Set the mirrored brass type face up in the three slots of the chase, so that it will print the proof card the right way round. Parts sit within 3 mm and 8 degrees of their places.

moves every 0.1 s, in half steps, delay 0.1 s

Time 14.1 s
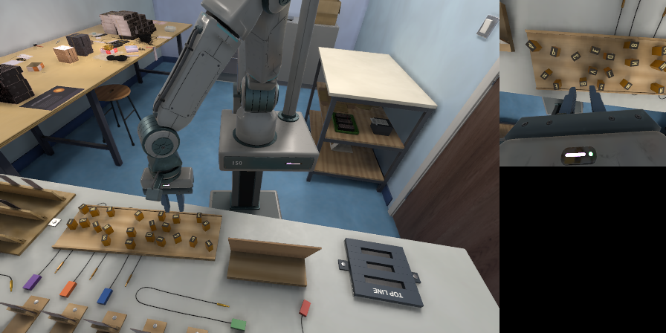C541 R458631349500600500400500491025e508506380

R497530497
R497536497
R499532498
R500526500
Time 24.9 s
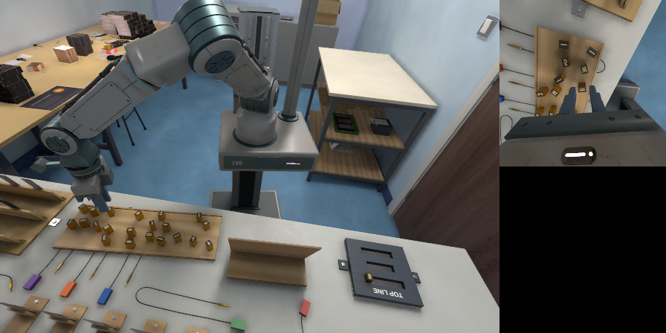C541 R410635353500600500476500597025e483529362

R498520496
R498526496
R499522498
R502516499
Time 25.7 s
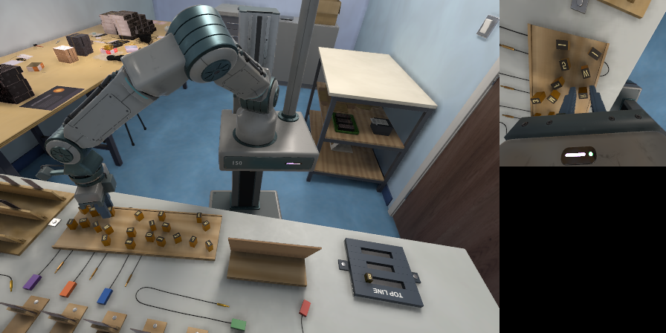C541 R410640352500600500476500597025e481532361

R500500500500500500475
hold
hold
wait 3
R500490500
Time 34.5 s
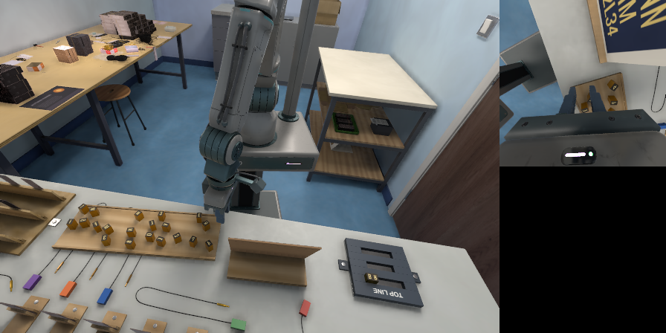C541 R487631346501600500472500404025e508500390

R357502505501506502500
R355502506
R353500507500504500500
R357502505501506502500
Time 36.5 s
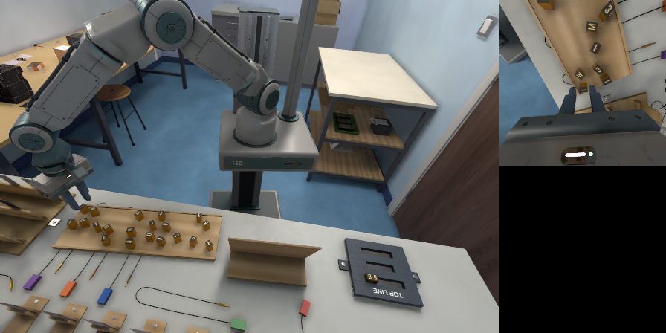C541 R394635354500600500461500408025e459525382

R501522497
R501522497500502500500
R500518500
R500512500
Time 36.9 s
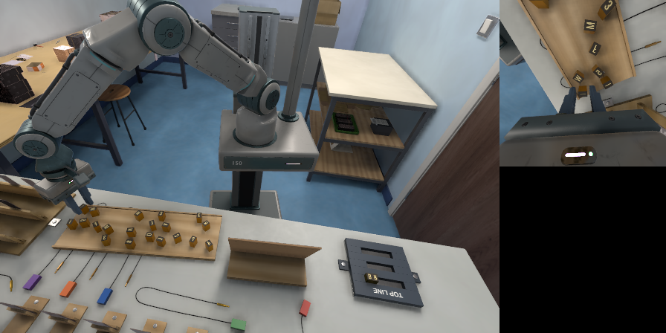C541 R394639353500600500459500409025e458527380

hold
hold
R500500500500500500475
hold
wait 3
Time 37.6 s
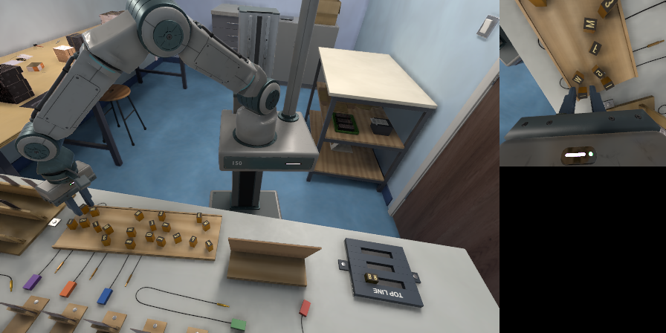C541 R394640353500600500459500409025e458528380

hold
hold
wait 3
R500490500
R500478500
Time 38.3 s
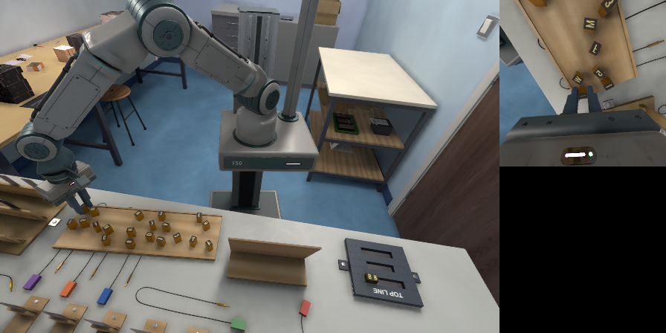C541 R394640353500600500459500409016e458528380

R500462500
R504454498
R514462498
R533480497500498500500
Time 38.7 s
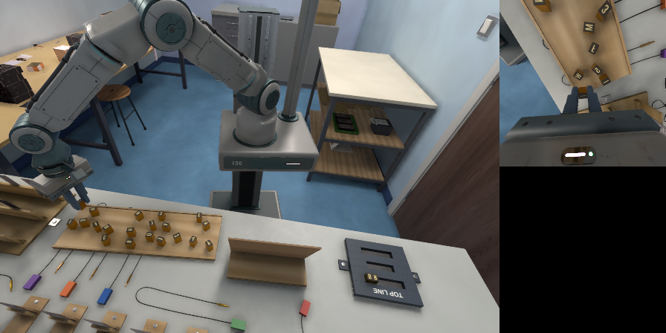C541 R394635353500600500459500409016e460525382

R564488493498496501500e544466501
R594490491498496501500e560454503
R617488490496496502500e573446509
R630490489498496501500
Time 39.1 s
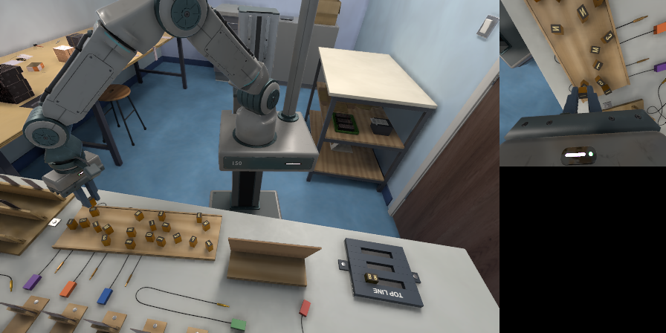C541 R406631352500600499461499408016e468518383

R634492490497494499500
R637494491497494499500
R636494493496494500500
R635496492
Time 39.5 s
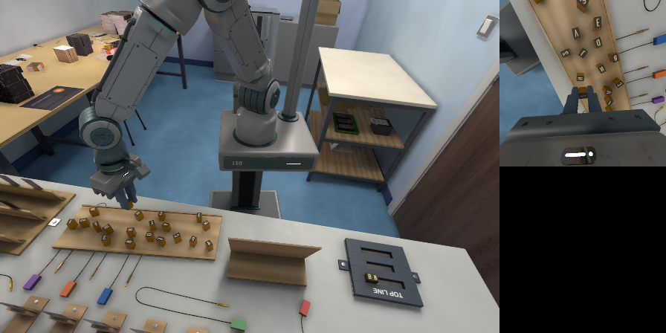C541 R432629350499600497464497407016e483507386

R635496491498496501500
R636498489498494501500
R636496489496494502500e568476524
R636496489496494500500e568480522
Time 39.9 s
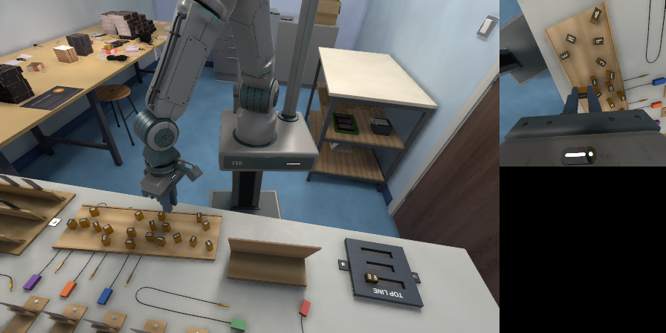C541 R459628349498600495467495406016e497501392

R635498487497494499500
R635500485497494499500
R636500483
R636500483496496500500
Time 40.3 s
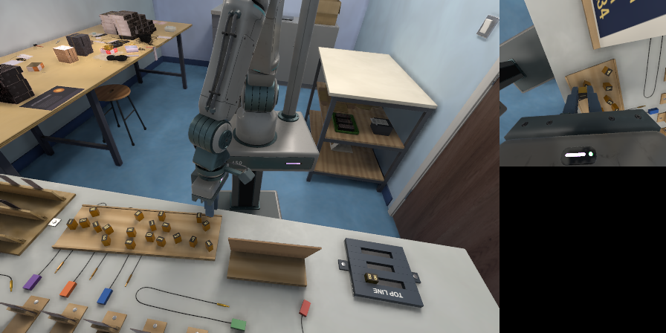C541 R487628346498600493471492405016e510497396

R636500478496494500500
R634500474496494500500
R633502471498494501500
R632502469498496501500
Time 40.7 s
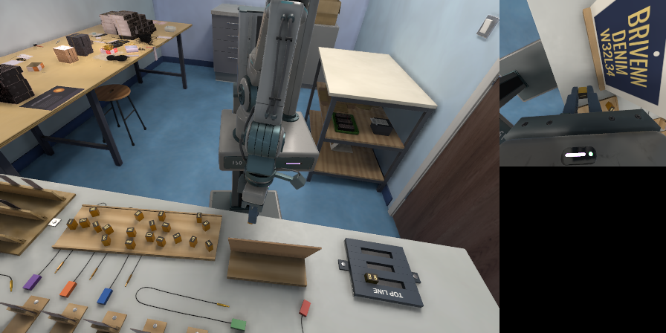C541 R514628343498599490475490404016e521497397

R632502464496496500500e572518492
R630502459496494500500e572522490
R629504455496494500500e572528485
R626506450497494499500
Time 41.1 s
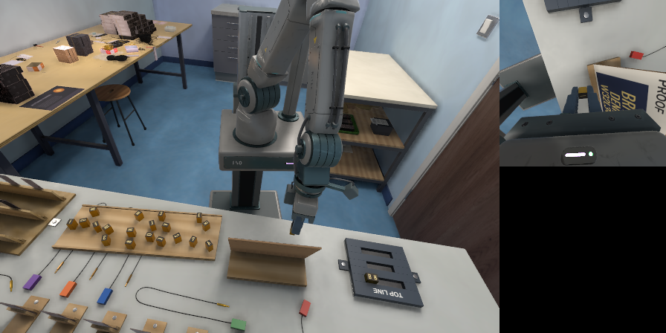C541 R537629337497599488477488403016e536501395

R625506446496494500500
R621506443
R615508439496496500500
R608508438496496500500
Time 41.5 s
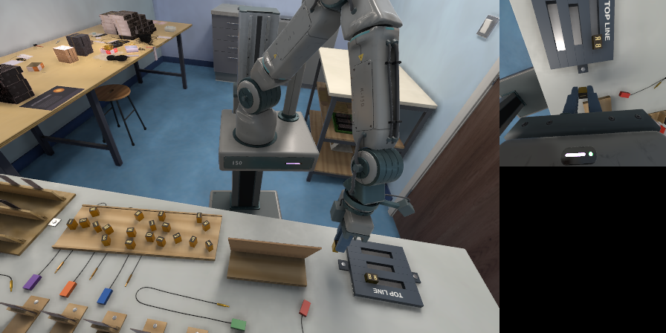C541 R565630325497599486482486403016e549508391

R591508443497494499500
R571508453497496499500
R546508466
R528506480
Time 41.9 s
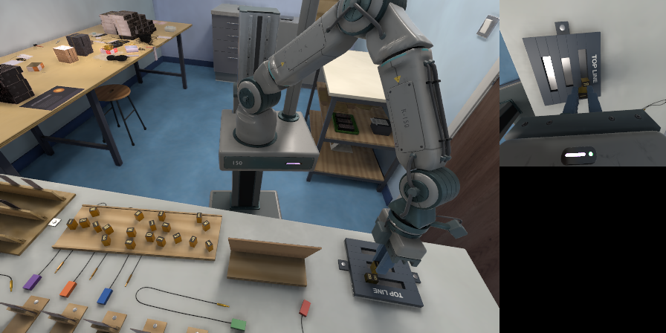C541 R583631315498599484484484402016e559518385

R513502490
hold
hold
hold
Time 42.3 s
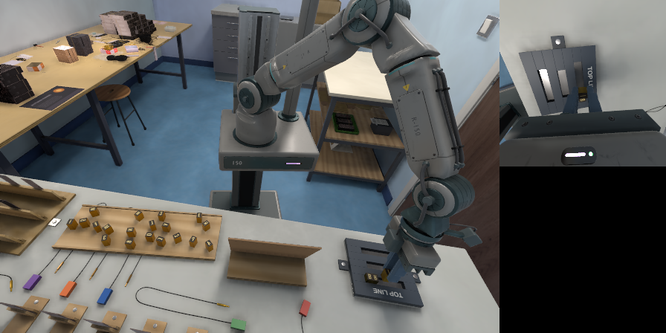C541 R588633311498599483485483403016e561520383

R498500501
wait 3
R500512500e512508502
R500524500499500503500e516516498
R500528500e513516495
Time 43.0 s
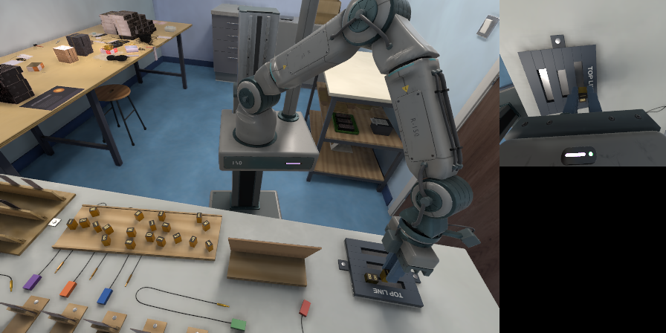C541 R588634311498599484484483403016e562521383

R500520500e505508496
R498512505e502502499
R499508507502500499500e499500498
R498504505510500498500e490504487
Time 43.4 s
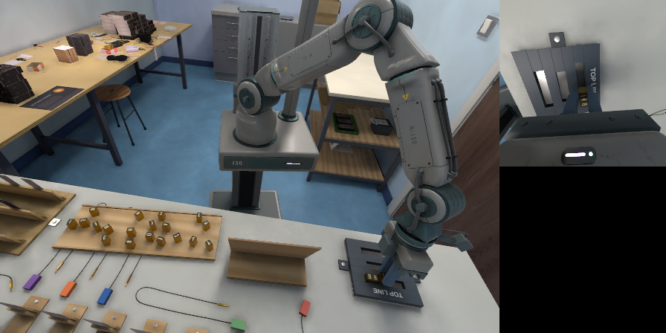C541 R588638311497599483485483403016e564523383

R496506502518500497500
R496512500524500496500
R495514498522500495500
R496512500516500498500
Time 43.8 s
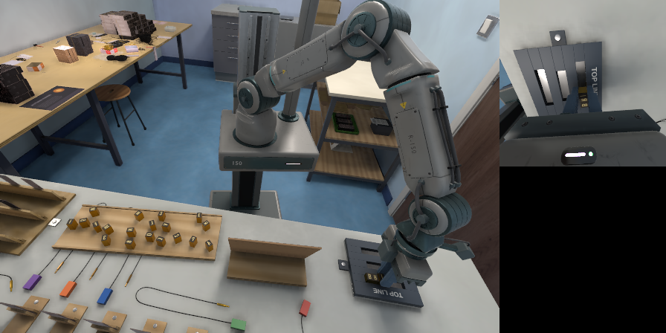C541 R587640311499600495485495401016e561525378

R496508500
hold
hold
R498502501500500500510
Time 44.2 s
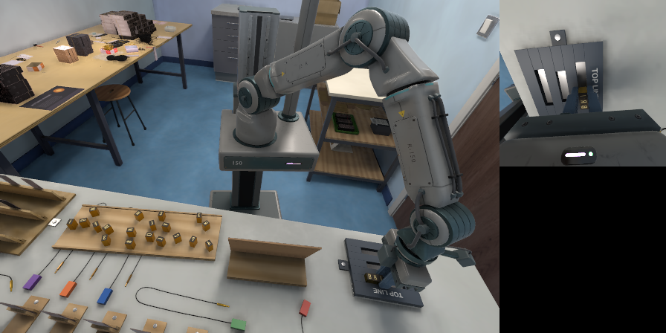C541 R587641311500600500485500401016e560528374

R498500501500500500509
R500498500
hold
hold
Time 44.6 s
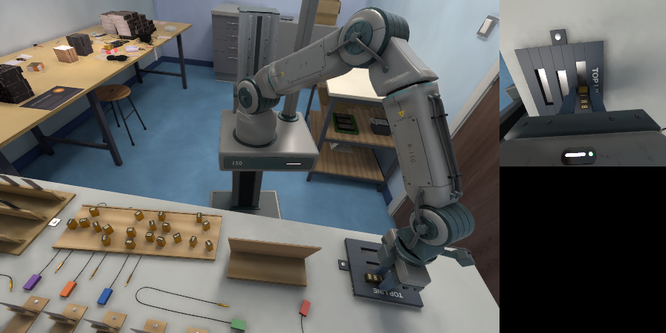C541 R587641311500600500484500401025e560528374

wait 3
R500486500
R498472501
R491470510500504500500
R478482524500510500500
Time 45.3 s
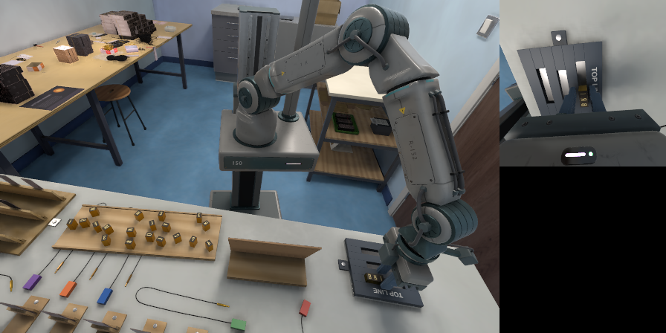C541 R587638311500600500484500401025e559526375

R457488548500520500500
R436486566500530500500
R413484577500538500500
R400488578502542499500e462442550
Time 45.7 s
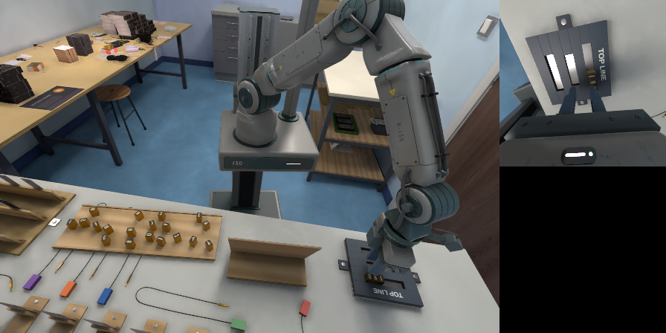C541 R579635319500600500472500404025e555518381

R389490572502542499500
R383492564500542500500
R377492553501542502500
R372494542501544502500
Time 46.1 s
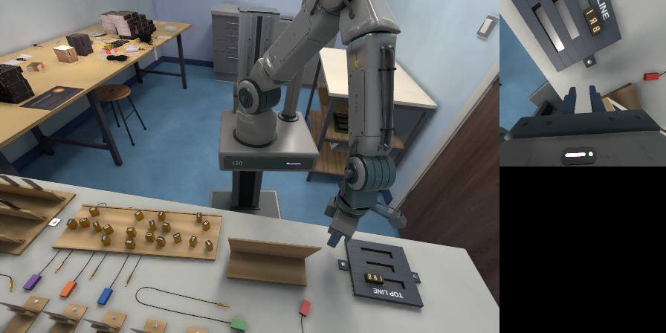C541 R558633334501600500446500416025e546507390

R370494530500544500500
R368496522500542500500
R365496515500542500500e455490495
R366498510503542501500
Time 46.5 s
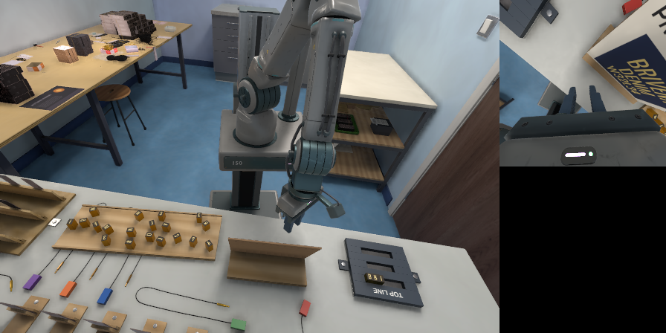C541 R532631341501600499423500436025e535502393

R367500503503542501500
R365500498501542502500
R366500495500542500500
R365502493500544500500
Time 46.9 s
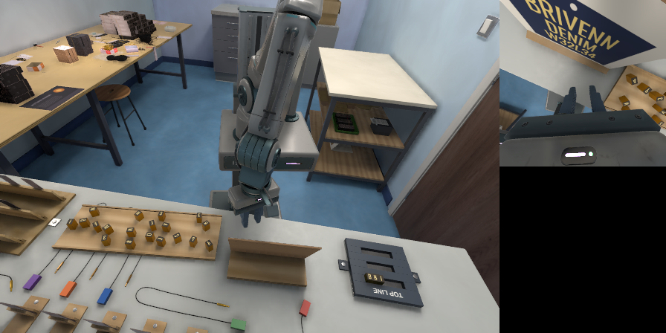C541 R505631342500600500408500461025e526502389

R367504493500544500500
R367506493499542503500e456524458
R370506494499540503500e456528456
R377508497501540502500e452532457
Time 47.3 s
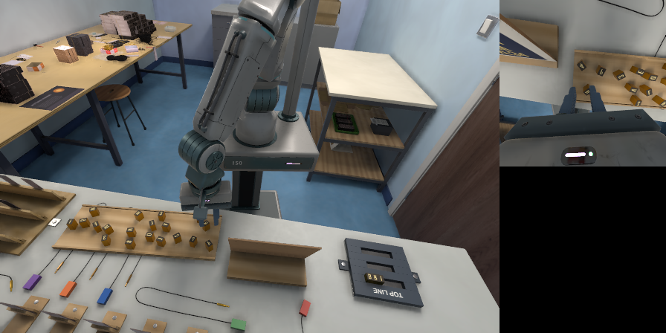C541 R482632340501600500401501487025e515505382

R393510499500534500500e452530464
R414510501500528500500
R444508502498518501500
R466508501498512501500
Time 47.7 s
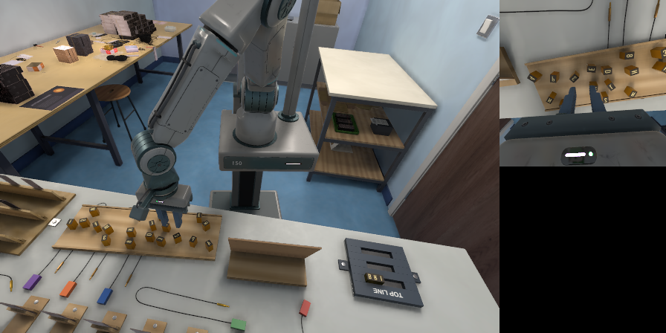C541 R457634340501600500401500515025e506511374

hold
R496502500
hold
hold
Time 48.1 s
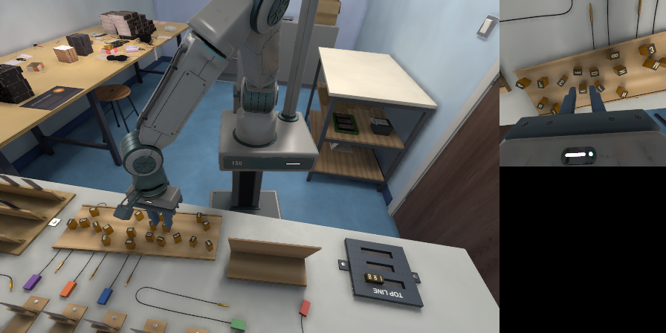C541 R452635340500600499402500520025e503512372

hold
R501508502
R502518504501502502500
R500524504
R501522502
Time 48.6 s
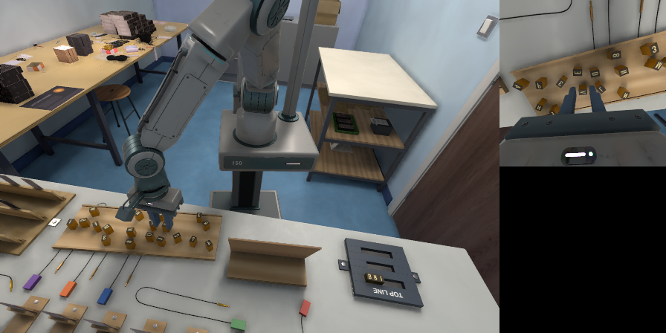C541 R452637340499600500402500521025e503513372

R499516503
R500512500
hold
hold
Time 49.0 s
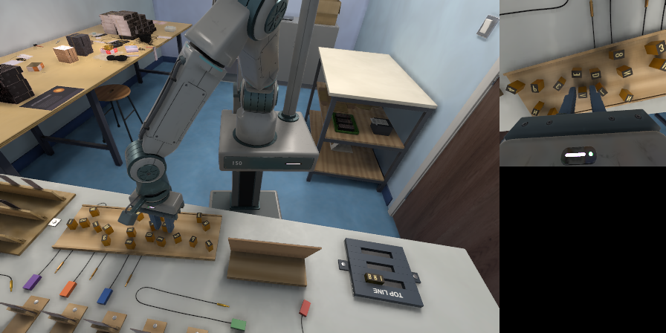C541 R452640341499600500402499521025e502515370

hold
R500500500500500500475
hold
hold
hold
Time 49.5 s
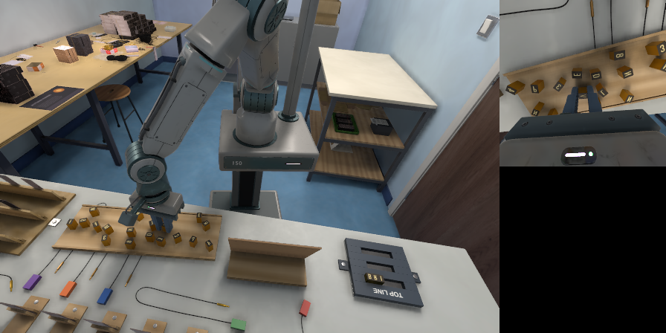C541 R452640340499600500402499521016e502515370

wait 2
R501490502
R501476502
R500462500
R502454499
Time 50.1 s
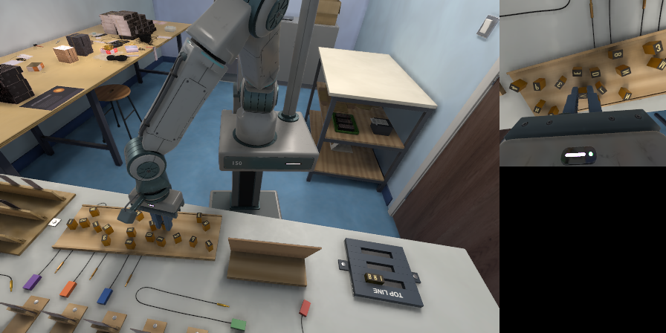C541 R453637341499600500402499521016e502514371

R513464501500496500500
R531478502500490500500
R563488506501480502500
R592488507502470504500
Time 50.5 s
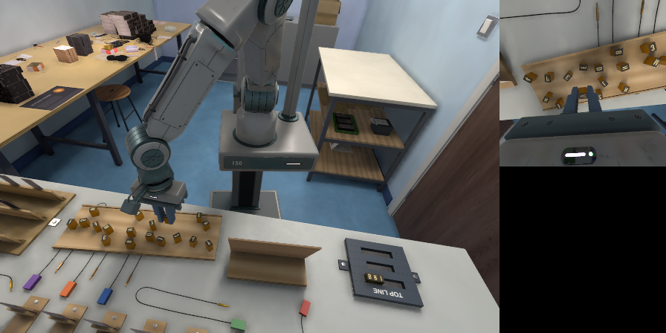C541 R457631341499600500401499517016e506510376

R618488507502462504500e563468543
R628490505502458504500e565472547
R633492501500456504500e561474548
R634494500500456504500e557478548
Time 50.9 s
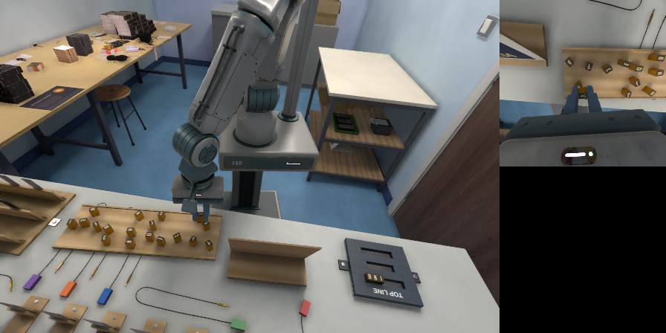C541 R480629342496600500401496490016e517504384

R636494498499458503500e554484542
R636496493499458503500
R634498490499458503500
R635498485499456503500
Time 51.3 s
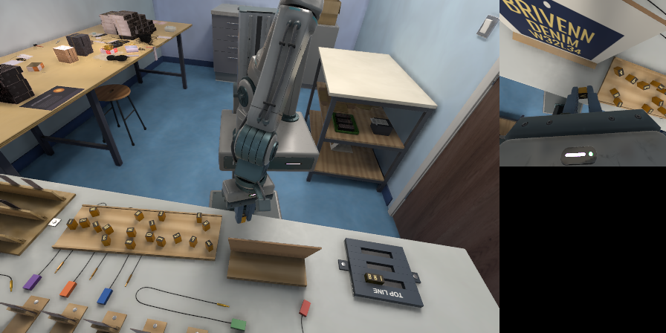C541 R507628342494600497408493461016e528500393

R634500479497456503500
R634500474497456503500
R632502469497458503500
R630502463496458502500e558522500
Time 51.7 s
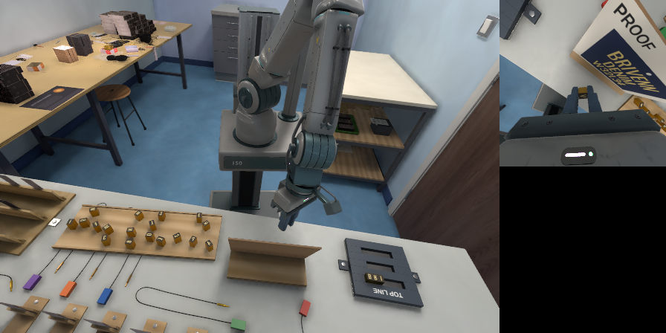C541 R534628338492599494424490435016e539501396

R628504460496458502500e558526493
R627504456496456502500e554530488
R626504448496456502500
R621506443496456502500
